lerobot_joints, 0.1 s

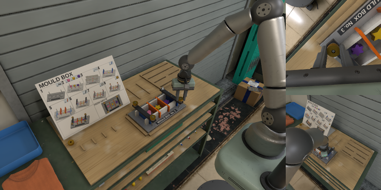R joints 25 30 35 121 -29 37 -113, 466 32 106, 0 0 -100, 61 79 0, 27. Torso joints 534. Camera -15 710 807, 59 -49 -64, -65 -76 0
{"j1.pos": 25.3, "j2.pos": 30.3, "j3.pos": 35.2, "j4.pos": 121.0, "j5.pos": -28.7, "j6.pos": 37.1, "j7.pos": -112.9, "grip.pos": 25, "t1.pos": 533.7}

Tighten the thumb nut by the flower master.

{"j1.pos": 19.7, "j2.pos": 28.8, "j3.pos": 28.2, "j4.pos": 120.9, "j5.pos": -22.8, "j6.pos": 35.5, "j7.pos": -90.2, "grip.pos": 19, "t1.pos": 533.5}
